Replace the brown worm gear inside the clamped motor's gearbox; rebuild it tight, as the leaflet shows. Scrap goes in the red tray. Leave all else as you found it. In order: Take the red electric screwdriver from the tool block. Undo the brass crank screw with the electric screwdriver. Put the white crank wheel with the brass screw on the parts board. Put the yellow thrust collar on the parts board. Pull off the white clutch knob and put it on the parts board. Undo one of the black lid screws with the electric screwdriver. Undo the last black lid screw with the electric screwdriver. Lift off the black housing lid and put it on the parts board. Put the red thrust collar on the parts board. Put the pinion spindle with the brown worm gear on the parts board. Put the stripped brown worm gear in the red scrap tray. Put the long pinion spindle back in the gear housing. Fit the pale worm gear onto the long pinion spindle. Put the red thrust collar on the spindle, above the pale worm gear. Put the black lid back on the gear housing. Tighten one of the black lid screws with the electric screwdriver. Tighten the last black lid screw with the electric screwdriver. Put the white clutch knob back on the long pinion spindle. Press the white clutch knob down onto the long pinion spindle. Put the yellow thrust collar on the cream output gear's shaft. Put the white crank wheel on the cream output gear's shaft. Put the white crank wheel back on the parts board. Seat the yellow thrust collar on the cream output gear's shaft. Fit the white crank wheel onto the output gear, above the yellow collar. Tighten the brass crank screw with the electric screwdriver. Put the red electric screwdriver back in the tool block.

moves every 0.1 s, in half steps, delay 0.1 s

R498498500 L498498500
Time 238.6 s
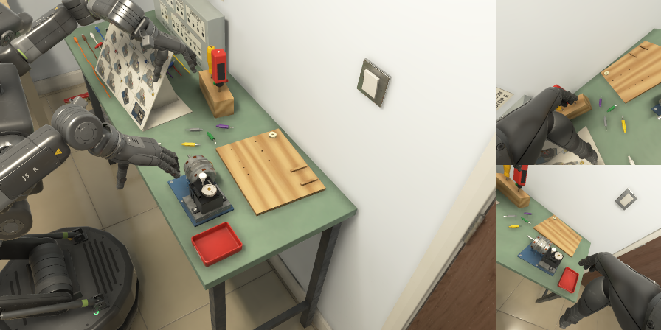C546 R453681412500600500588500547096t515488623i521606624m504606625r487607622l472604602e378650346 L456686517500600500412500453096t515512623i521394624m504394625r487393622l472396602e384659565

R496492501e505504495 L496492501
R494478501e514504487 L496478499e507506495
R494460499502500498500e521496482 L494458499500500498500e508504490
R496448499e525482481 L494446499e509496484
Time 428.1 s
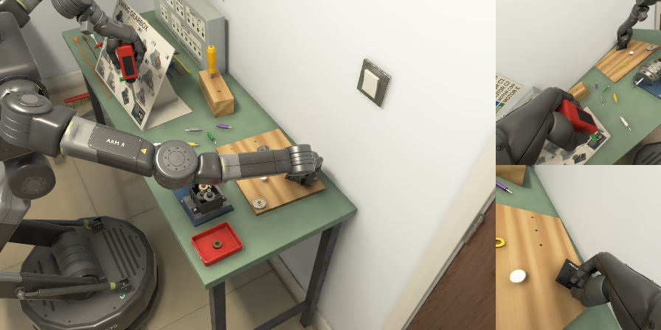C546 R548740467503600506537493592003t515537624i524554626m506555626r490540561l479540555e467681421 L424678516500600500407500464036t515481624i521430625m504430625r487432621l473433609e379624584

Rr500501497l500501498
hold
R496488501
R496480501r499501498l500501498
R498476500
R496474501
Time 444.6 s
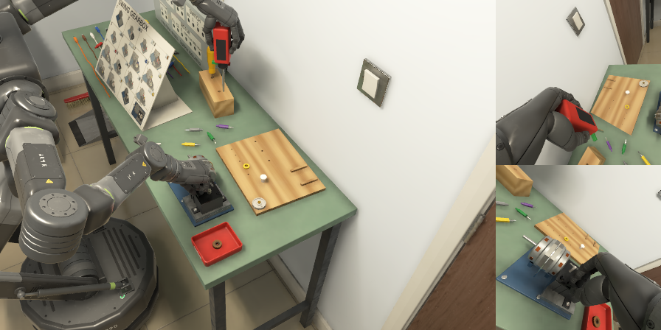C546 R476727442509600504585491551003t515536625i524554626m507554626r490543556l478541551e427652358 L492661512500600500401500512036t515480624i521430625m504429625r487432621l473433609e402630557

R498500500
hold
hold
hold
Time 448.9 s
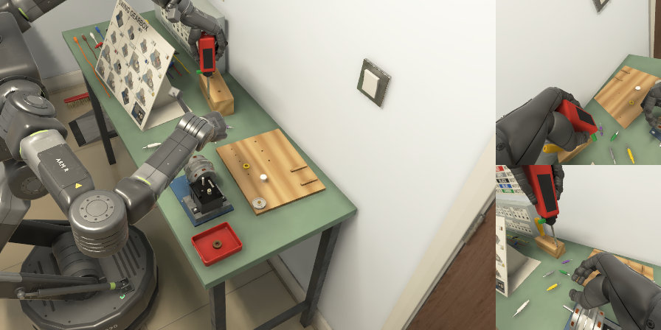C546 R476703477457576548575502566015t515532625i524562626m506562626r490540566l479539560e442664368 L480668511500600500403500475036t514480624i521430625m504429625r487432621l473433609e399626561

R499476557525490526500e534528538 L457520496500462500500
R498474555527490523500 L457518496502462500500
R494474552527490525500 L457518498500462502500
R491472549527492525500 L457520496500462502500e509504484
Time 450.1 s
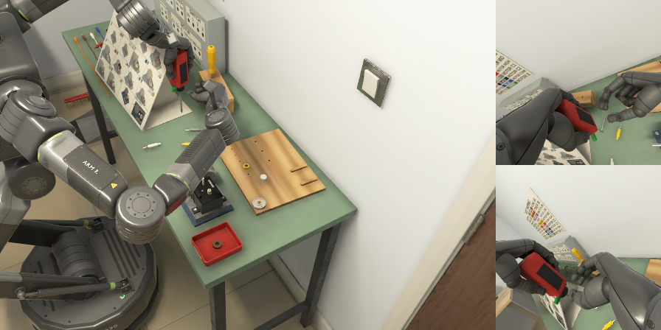C546 R472689501425527560563500578015t515532625i524562626m506562626r490540566l479539560e454681385 L461679509500600500437500422036t514480624i521430625m504429625r487432621l473433609e401626556

hold
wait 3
L494494499
hold
hold
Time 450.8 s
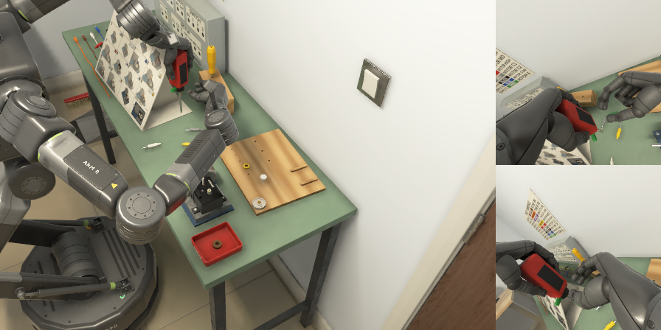C546 R472689501425526561563500578015t515532625i524562626m506562626r490540566l479539560e454681386 L461679509500600500438500422036t514480624i521430625m504429625r487432621l473433609e401626556

hold
Ri500501500
Rt500495501i500507502m500497497
Rt499482502i498521503m499486485
Rt500467501i497534501m499482467
Rt500463498i494535497m499487459
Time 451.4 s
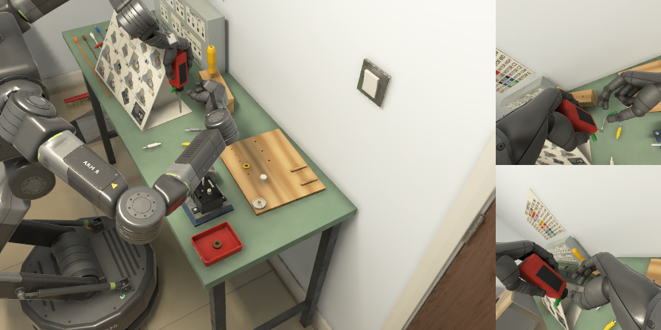C546 R472689501425526561563500578022t515527626i524570628m506557621r490540566l479539560e454681386 L461679509500600500437500422036t514480624i521430625m504429625r487432621l473433609e401626556

Rt501472496i495524495m500494468
Ri494511496m501499484
Rt500494498m501499494
Rm501501495
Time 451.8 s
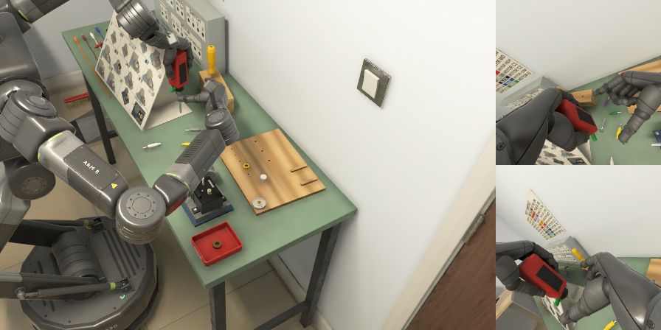C546 R472689501425526561563500578068t515490624i517602625m505543579r490540566l479539560e454681386 L461679509500600500437500422036t514480624i521430625m504429625r487432621l473433609e401626556

Rm500501496
B500499500
Lt503462486r500504499 B499492500
B498483500
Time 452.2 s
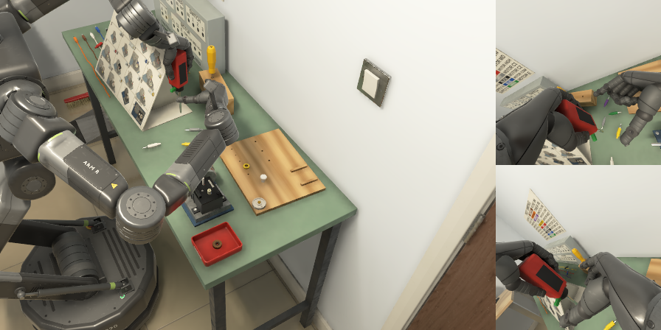C546 R472689501425526561563500578070t515488623i515601625m506544574r490540566l479539560e454681385 L461679509500600500437500422036t514480624i521430625m504429625r487432621l473433609e401626556

B497472500
B496463499
B496454499
B495449499
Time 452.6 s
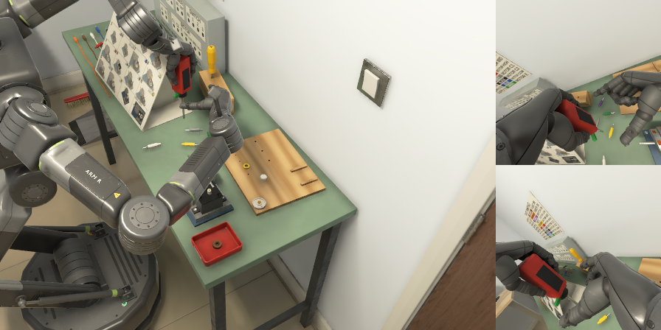C546 R476688492425527561563500578070t515488623i515601625m506544574r490540566l479539560e458681376 L465679500500600500437500422036t515480624i521430625m504429625r487432621l473433609e406626546

B495445499
B494444499
B494444499
B494447500
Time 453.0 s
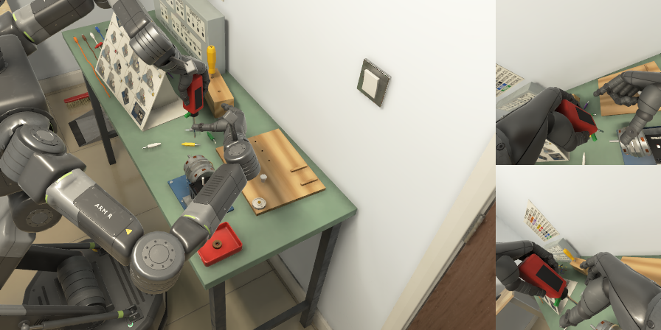C546 R487689470425526561563500578070t515488623i515601625m506544574r490540566l479539560e467681355 L475679479500600500437500422036t515480624i521430625m504429625r487432621l473433609e416626525

B495451500
B496457499
B497466499
B498476499
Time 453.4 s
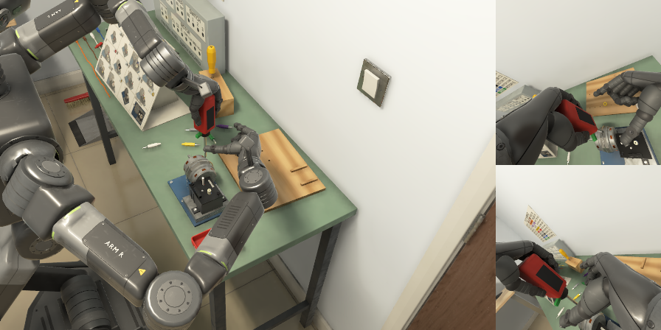C546 R495689451425526561563500577070t515488623i515601625m506544574r490540566l479539560e476681337 L484679460500600500437500422036t515480624i521430625m504429625r487432621l473433609e424626507

R495496505 B499486500
hold
hold
hold
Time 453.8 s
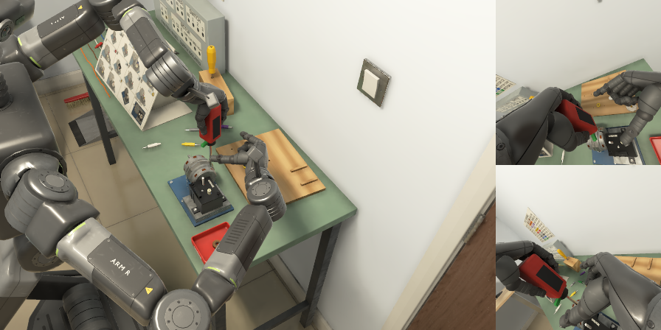C546 R498688445425526561563500577070t515488623i515601625m506544574r490540566l479539560e479681330 L487679453500600500437500422036t515480624i521430625m504429625r487432621l473433609e427626501

hold
hold
hold
hold
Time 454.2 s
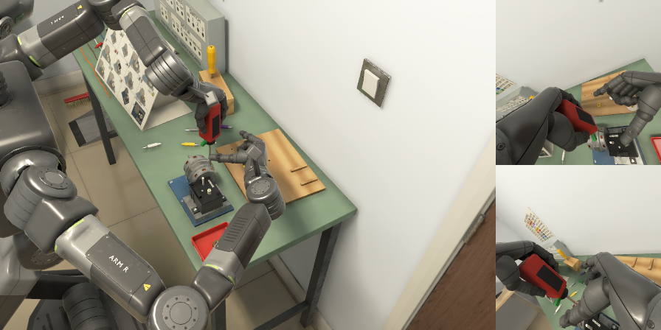C546 R498688445425526561563500577070t515488623i515601625m506544574r490540566l479539560e479681330 L487679454500600500437500422036t515480624i521430625m504429625r487432621l473433609e427626501

hold
hold
hold
hold
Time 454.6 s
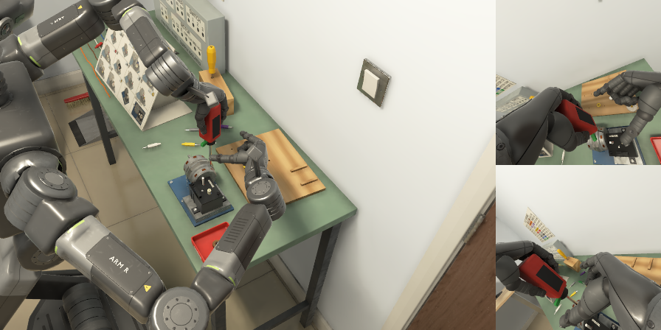C546 R498688445425526561563500577070t515488623i515602625m506544574r490540566l479539560e479681330 L487679454500600500437500422036t515480624i521430625m504429625r487432621l473433609e427626501

hold
hold
hold
hold
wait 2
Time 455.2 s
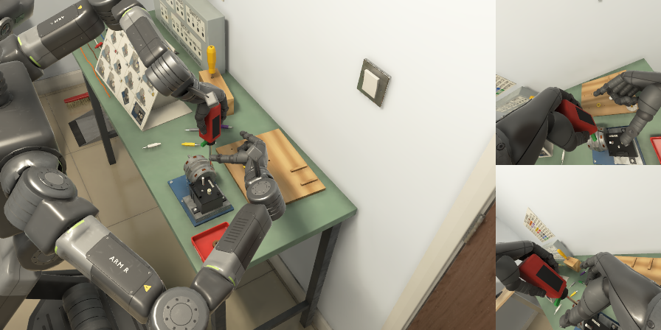C546 R498688445425526561563500577070t515488623i515602625m506544574r490540566l479539560e479681330 L487679454500600500437500422036t515480624i521430625m504429625r487432621l473433609e427626501

hold
hold
Lt502462487i499523492
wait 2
R494498503
R484502511
R471506520
R459510530
R452512539
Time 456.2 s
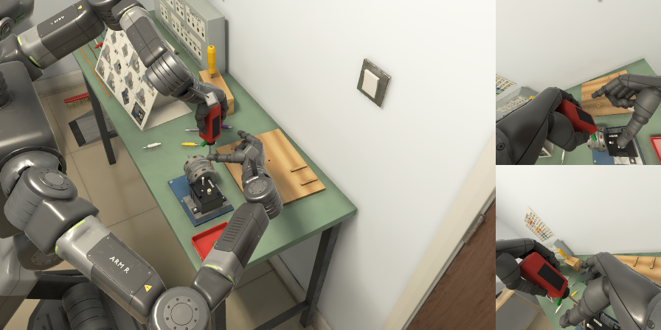C546 R496689447425526561563500577070t515488623i515602625m506544574r490540566l479539560e479682331 L487679454500600500437500422036t515480624i520430625m504429625r487432621l473433609e427626501

R458512545
R472510546
R493504540
R510502533500500500500
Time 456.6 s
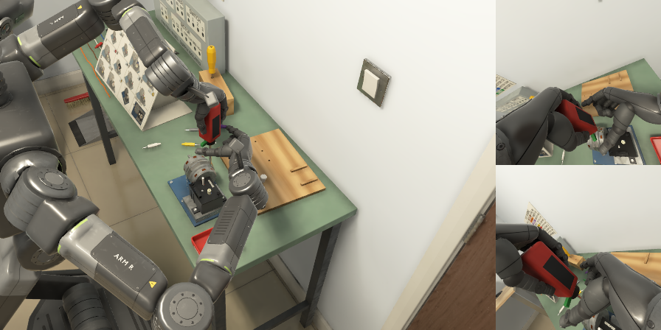C546 R488692455425526561563500578070t515488623i515602625m506544574r490540566l479539560e481684334 L487679454500600500437500422036t515480624i520430625m504429625r487432621l473433609e427626501

R514498520
R508498513
hold
Rt500503501
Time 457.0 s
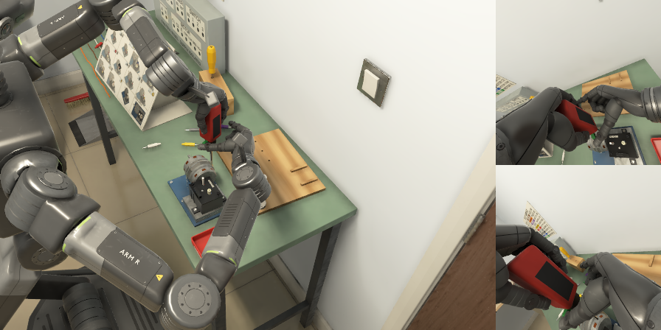C546 R491692460425526561563500578073t515485622i515602625m506544574r490540566l479539560e483686339 L487679454500600500437500422036t515480624i520430625m504429625r487432621l473433609e427626501

R490496492t500503501
R486496482
R492492467t501503501
R508488456t501500500e485484466
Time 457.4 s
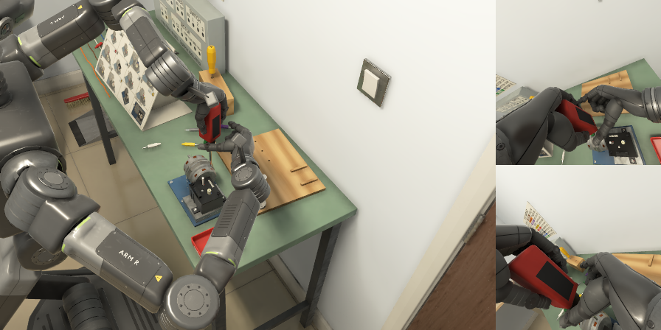C546 R490692458425526561563500577070t515488623i515602625m506544574r490540566l479539560e482685338 L487679454500600500437500422036t515480624i520430625m504429625r487432621l473433609e427626501

R538486444497498494500t500499500e491478471
R559490436494496489500e494476477
R560504440486496480500
R549518448481494473500
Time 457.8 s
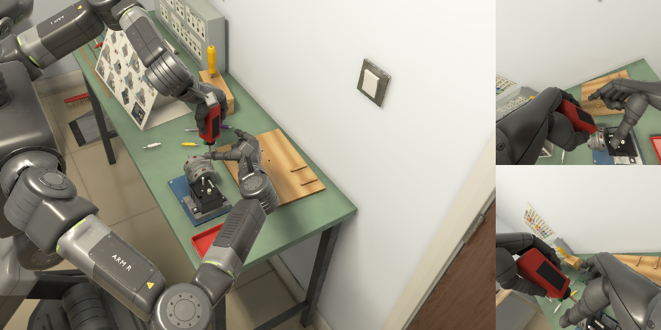C546 R496691448426530560563500578071t515488623i515602625m506544574r490540566l479539560e480682332 L487679454500600500437500422036t515480624i520430625m504429625r487432621l473433609e427626501

R537528458478492468500 L496496499500504500500
R531532462477492466500 L497496496500508500500
R527532462477494466500 L499498492500514500500
R527534462475494466500 L500500488500520498500
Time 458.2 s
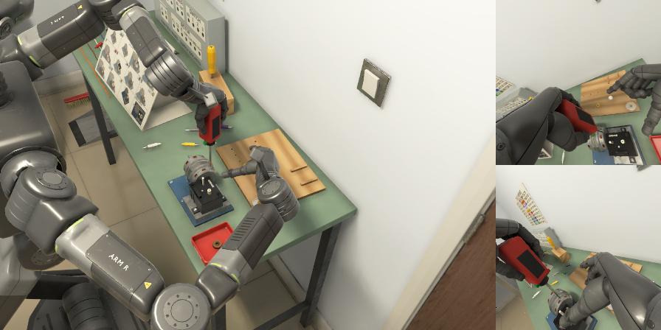C546 R506697438431552551559498581071t515488623i515602625m506544574r490540566l479539560e480678330 L487679453500600500435500424036t515480624i520430625m504429625r487432621l473433609e427626501

R527534462475494466500 L501500484498528498500t501462487
R527534462475492466500 L503502481498532498500
R527532462477492466500 L505502481498536498500
R526534465477494466500 L504502479500538498500
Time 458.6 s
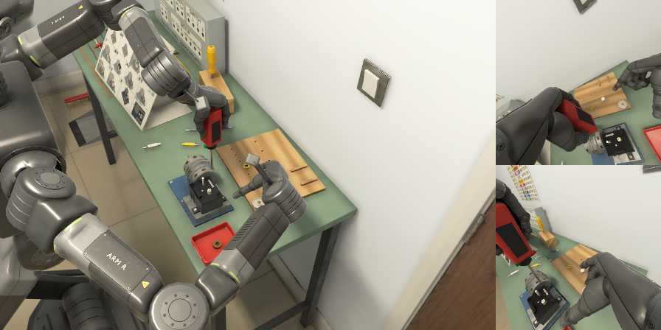C546 R512705430444574538555498584071t515488623i515602625m506544574r490540566l479539560e480675329 L488680450500600500423500436036t514480624i520430625m504429625r487432621l473433609e427627503

R524532467478494468500 L504502477500538500500
R521530470480494469500 L502502477498538500500
R518524474483496475500 L504504479498538498500e498508511
R512520479486496480500 L504504479498538498500
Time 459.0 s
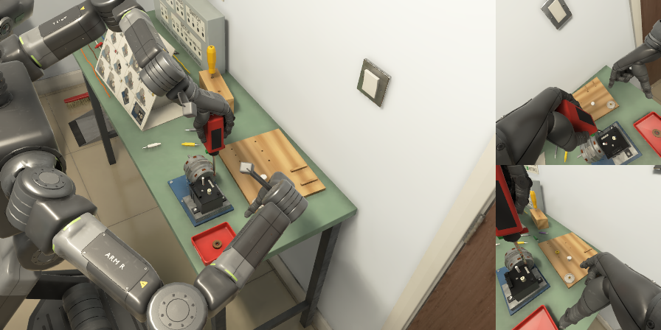C546 R518712423461589524551499586071t515488623i515602625m506544574r490540566l479539560e480673328 L489681446500600499409499458036t514480624i520430625m504429625r487432621l473433609e427630505

R508512486492498487500 L502508479498536498500
R504504491495498493500 L501512482498532498500
L501520486498524498500
R498498500 L500522490500518500500
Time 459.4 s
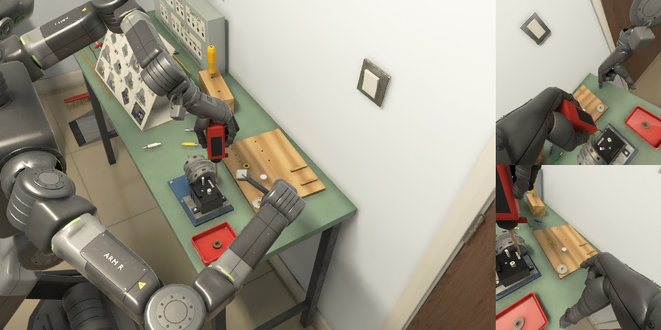C546 R521716419469594517549500587071t515488623i515602625m506544574r490540566l479539560e479673327 L490684441500600498402500482036t514480624i520430625m504429625r487432621l473433609e427633508

R496498503500500498500 L499520496500510500500
L498512498
L496504501
hold
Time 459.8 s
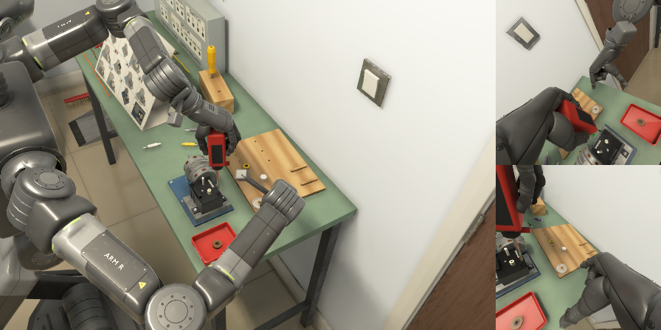C546 R521716419470594517549500587071t515488623i515602625m506544574r490540566l479539560e479673327 L491688440500600497400500490036t514480624i520430625m504429625r487432621l473433609e427636509

hold
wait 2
L498498500498500500500
hold
hold
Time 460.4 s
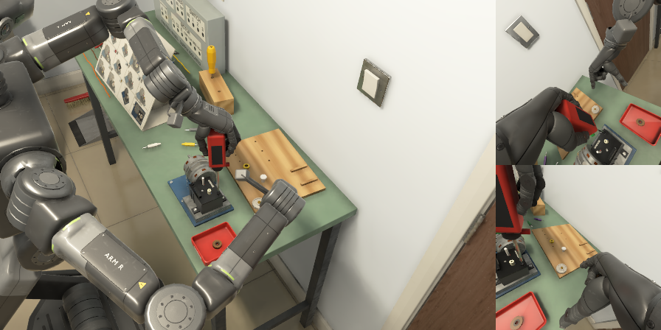C546 R521716419470594517549500587071t515488623i515602625m506544574r490540566l479539560e479673327 L491689440500600497401500490036t514480624i520430625m504429625r487432621l473433609e427636509

hold
L496496501
L496500501
L498506500
L498514500
L498518500
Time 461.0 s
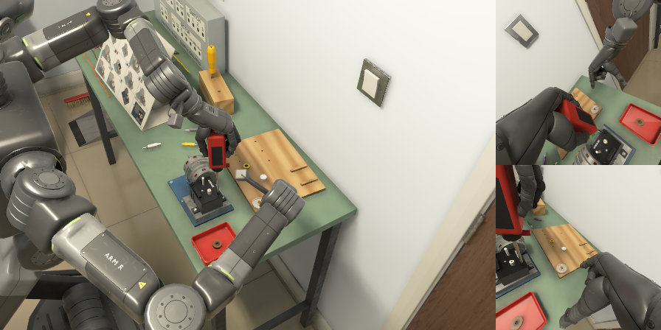C546 R521716419470594517549500587071t515488623i515602625m506544574r490540566l479539560e479673327 L491689440500600497401500490036t514480624i520430625m504429625r487432621l473433609e427637509

L496520501
R498498500 L496520501
L496518501500502502500
L496514503t505460485i500521494m501511497r501504499
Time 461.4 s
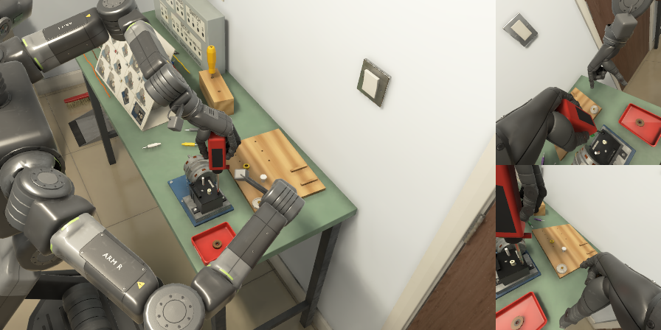C546 R521716419470594517549500587071t515488623i515602625m506544574r490540566l479539560e479673327 L491691440501600496401500490036t514481624i520430625m504430625r487432621l473433609e428638509

L496512503
hold
L496510503
hold
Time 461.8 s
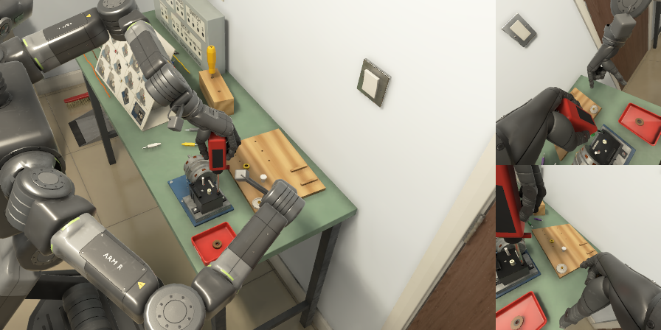C546 R521716419470594517549500587071t515488623i515602625m506544574r490540566l479539560e479673327 L491691440500600497400500491036t516480624i521429625m504429625r487433621l473433609e428638509

Lt502462486i499523493m500512496
hold
L496510501
L496510501500502500500
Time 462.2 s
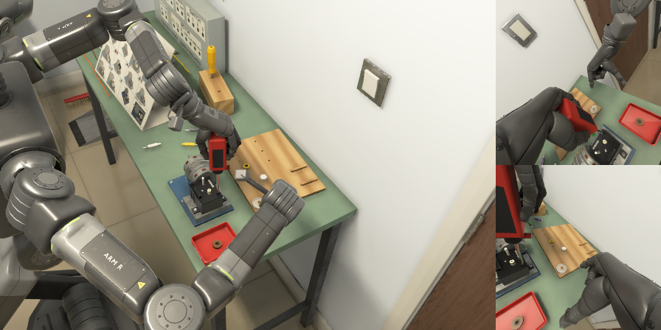C546 R521716419470594517549500587071t515488623i515602625m506544574r490540566l479539560e479673327 L491691440500600497400500491036t516480624i521429626m504429625r487433621l473433609e428638509

hold
L496510503
hold
L496510503
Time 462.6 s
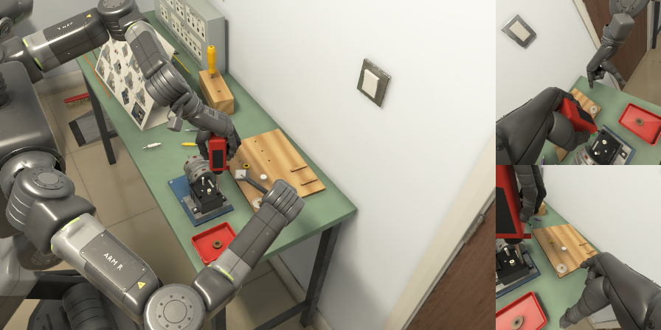C546 R521716419470594517549500587071t515488623i515602625m506544574r490540566l479539560e479673327 L491691439501600496400500492036t516480624i521429626m504429625r487433621l473433609e428638509

Lt501462486
hold
L496512503
hold
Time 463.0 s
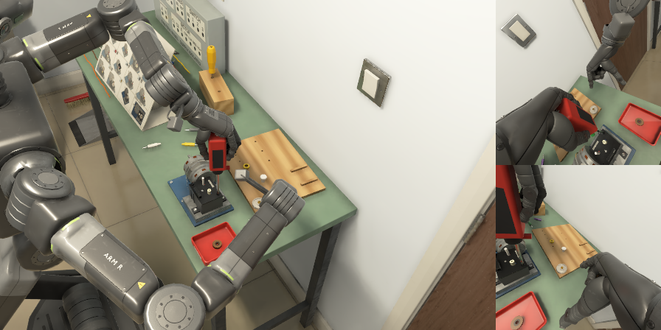C546 R521716419470594517549500587071t515488623i515602625m506544574r490540566l479539560e479673327 L491691439501600496400500492036t516480624i521429626m504429625r487433621l473433609e428639510

L496510503
hold
L496510503500502502500
Lt500462486
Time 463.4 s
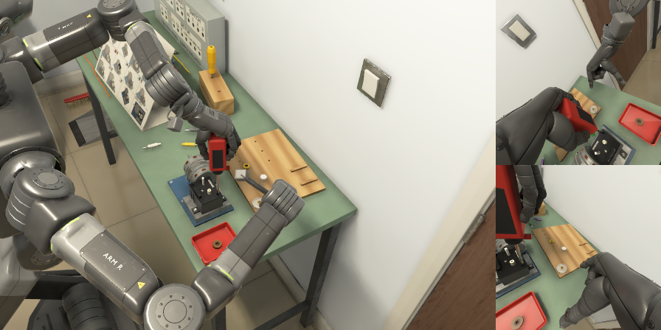C546 R521716419470594517549500587071t515488623i515602625m506544574r490540566l479539560e479673327 L491691440501600496400500492036t516480624i521429626m504429625r487433621l473433609e428639510

hold
hold
hold
L496510501
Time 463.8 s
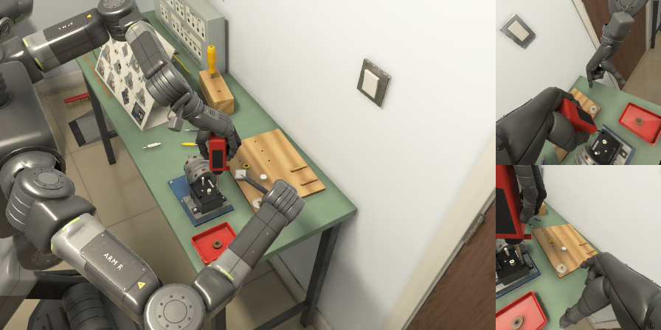C546 R521716419470594517549500587071t515488623i515602625m506544574r490540566l479539560e479673327 L491691440500600496400500492036t515480624i521429625m504429625r487432621l473433609e428639510

hold
hold
L496510503
L496512503500502500500
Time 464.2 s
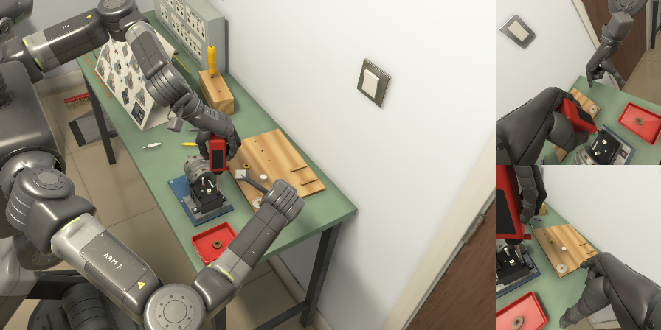C546 R521716419470594517549500587071t515488623i515602625m506544574r490540566l479539560e479673327 L491692439500600496400500492036t515480624i521429625m504429625r487432621l473433609e428639510

hold
L494510503
hold
hold
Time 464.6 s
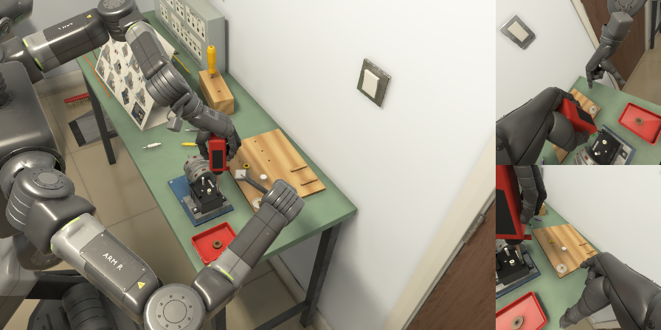C546 R521716419470594517549500587071t515488623i515602625m506544574r490540566l479539560e479673327 L491692440501600496400500493036t515480624i521429625m504429625r487432621l473433609e428639510

hold
L496510501
hold
hold
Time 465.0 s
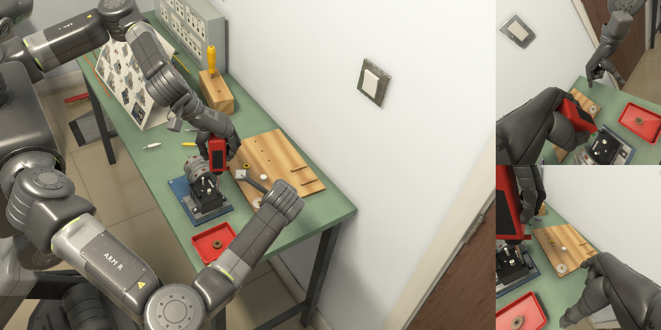C546 R521716419470594517549500587071t515488623i515602625m506544574r490540566l479539560e479673327 L491692440501600496400500493036t516480624i521429626m504429625r487433621l473433609e428639510

Lt496462486r501502500
L498496500500500500500
Lt489461485i501524492
Lt486461485r500503500
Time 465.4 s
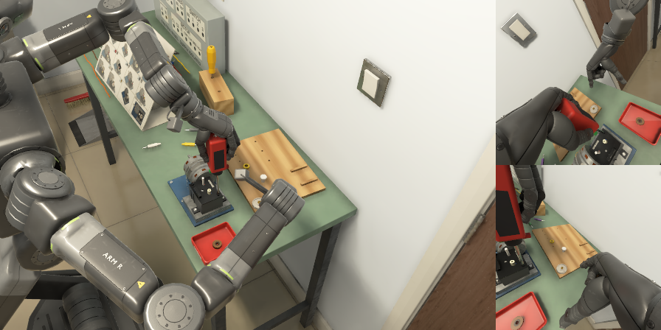C546 R521716419470594517549500587071t515488623i515602625m506544574r490540566l479539560e479673327 L491692440501600497400500491034t524480624i519429625m503433624r488436621l473433609e428639510

hold
Lt485461485
hold
L498498500500496500500
L498498500500482500500
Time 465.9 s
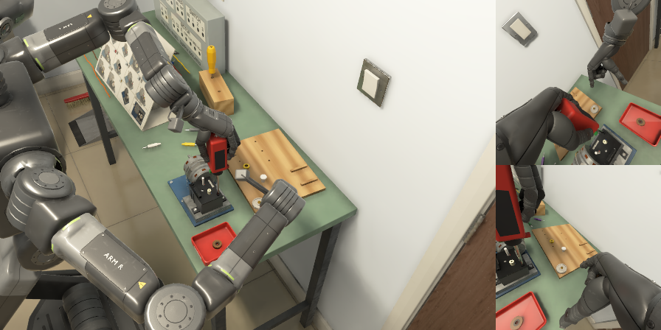C546 R521716419470594517549500587071t515488623i515602625m506544574r490540566l479539560e479673327 L491692440501600497401500490034t523480624i519428625m503432624r488437621l473433609e428639510

L498496500500472500500t485461485r500503499
L498496502500468500500
L499496504500468500500t488461485m502510497r501506498
L497496505500468500500
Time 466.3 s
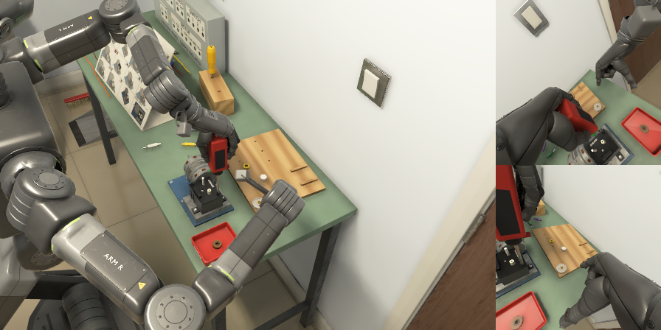C546 R521716419470594517549500587071t515488623i515602625m506544574r490540566l479539560e479673327 L491692440501600497405500469036t516480624i520429625m504430625r487433622l473433609e430638505

L497494505500478500500t492461485i500522493
L496490503500490500500
L496486501
L496480501t497462486i499520494
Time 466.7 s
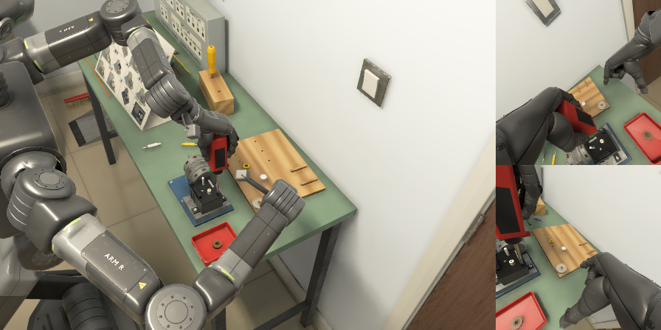C546 R521716419470594517549500587071t515488623i515602625m506544574r490540566l479539560e479673327 L491692440501600497410500456036t511481624i521430625m505429626r488431622l473433609e431637502

L496470501
L496462501e494478499
L487458505500508498500t508460485i499521493m499512495r500508498
L473456509500516498500
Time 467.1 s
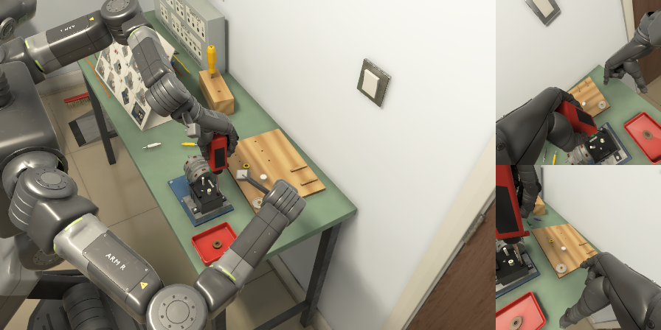C546 R522716419470594517549500587071t515488623i515602625m506544574r490540566l479539560e479673327 L492689440502600497410500457036t508481624i521431625m505429626r487430623l473433609e431636502

L452490517500524502500
L449500522500530502500
L446502524500532502500t503460485m500511496
L445500523498532502500
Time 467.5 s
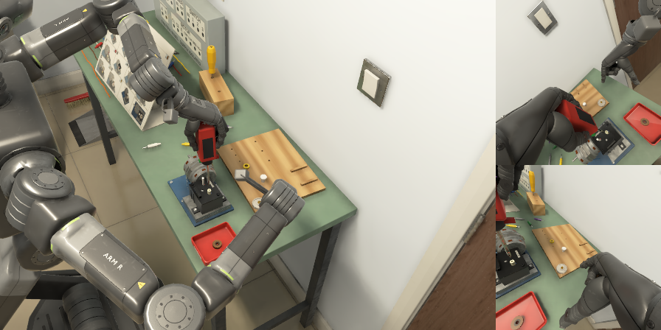C546 R521716419470594517549500587071t515488623i515602625m506544574r490540566l479539560e479673327 L483686443501600497404500473036t515480624i521430625m504430625r487433622l473433609e426634510

L450498517498528500500
L460498514500522500500t501461486r501506498
L473500509500514500500e484500521
L485504507500508502500e490498512
